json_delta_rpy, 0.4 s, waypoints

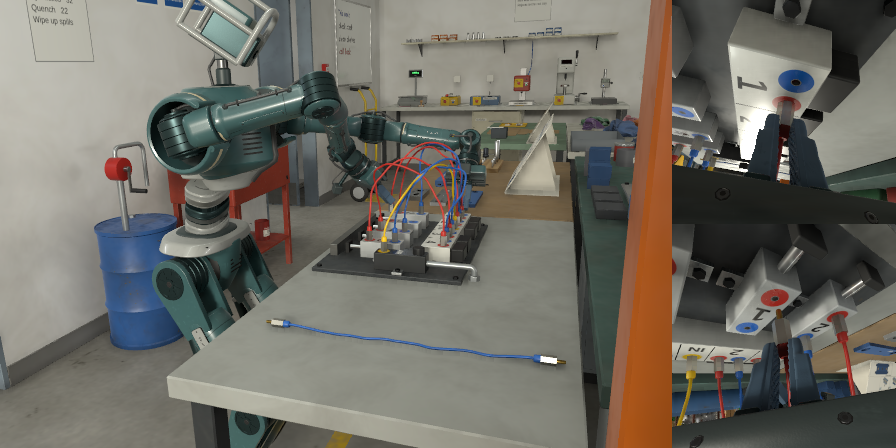R 397 220 115, 49 46 -74, -69 73 -1, 10. L 591 306 86, -1 -61 -79, 100 -1 0, 11. Base. Camera 794 -1314 469, -33 91 -26, 94 33 -3

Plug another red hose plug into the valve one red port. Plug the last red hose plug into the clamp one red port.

{"right": {"position": {"x": -3.0, "y": -4.4, "z": -8.7}, "rotation": {"roll": 0.6, "pitch": -1.0, "yaw": 0.0}, "grip": 0.00}, "left": {"position": {"x": -1.2, "y": -1.9, "z": 4.2}, "rotation": {"roll": -0.8, "pitch": 0.5, "yaw": 0.0}, "grip": 0.26}, "base": {"forward": -0.1, "left": 0.0, "turn_left": 0.0}}
